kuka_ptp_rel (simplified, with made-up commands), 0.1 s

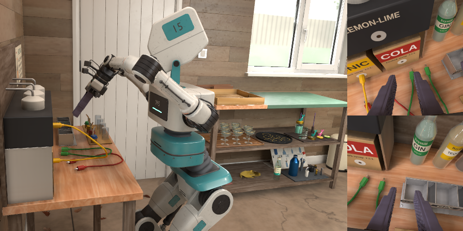R joints 145 65 -121 131 -92 77 -111, 451 -275 162, 56 -4 -83, -9 -100 -1, 34. L joints 128 2 -96 91 -85 74 -106, 473 -111 209, 54 -17 -83, -30 -95 0, 34. Torso joints 200. Base. Camera 734 1327 551, -44 -87 -23, -90 44 6

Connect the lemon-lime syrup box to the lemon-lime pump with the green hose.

R: PTP_REL {A1 0.86, A2 3.41, A3 0.45, A4 -0.01, A5 0.21, A6 1.80, A7 -3.21}
L: PTP_REL {A1 -2.22, A2 -0.39, A3 -1.60, A4 0.51, A5 -2.25, A6 -2.26, A7 0.30}
